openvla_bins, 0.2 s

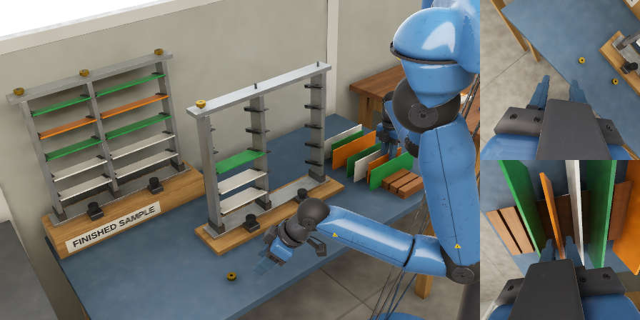R 556 -16 1836, 7 85 52, -57 -39 72, 24. L 56 256 1238, -48 60 63, 30 -56 77, 42. Base. Camera 1074, -7 -85 -52

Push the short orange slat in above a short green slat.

128 128 128 128 126 127 0 128 128 128 128 128 128 113 128 128 128
